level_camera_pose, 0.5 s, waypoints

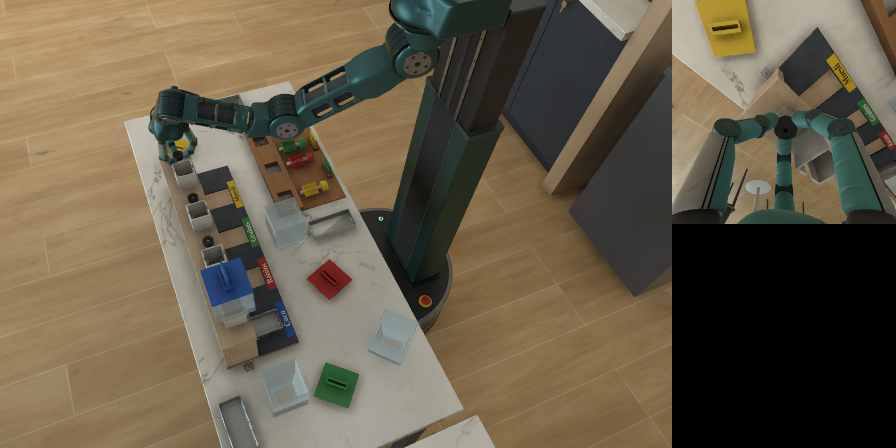R -353 1177 987, 3 100 -1, 63 -3 -78, 21, tips 0 -17 152, 17 10 152, -18 10 151. Base. Camera 1347, 5 83 55, 100 -6 0
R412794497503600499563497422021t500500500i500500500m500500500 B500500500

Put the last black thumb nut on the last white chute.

R412798497503600499563497422007t500510495i486492492m513494495
